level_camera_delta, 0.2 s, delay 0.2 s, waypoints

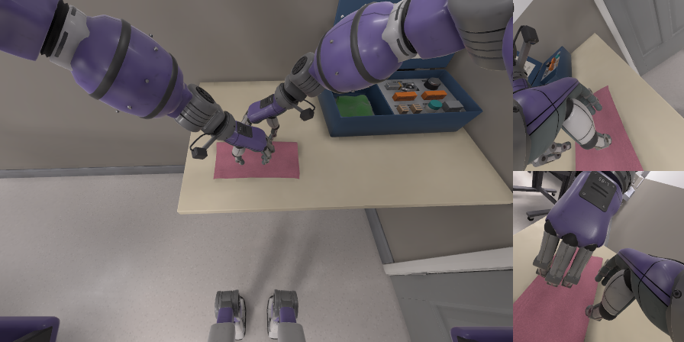R 12 458 387, 0 100 0, -100 0 8, 48, tips 15 15 124, 21 78 125, 4 78 125, -13 79 122. L -10 458 298, 3 100 6, -100 3 -8, 48, tips 15 -15 124, 21 -78 125, 4 -78 126, -13 -78 122. Base. Head 0 60. Camera 1285, 0 87 50, 100 0 0

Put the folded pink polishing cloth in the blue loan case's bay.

R489524499500492499499t500501500r500500500 L509524503500508501501t500500500r500500500 B500500500 E499500
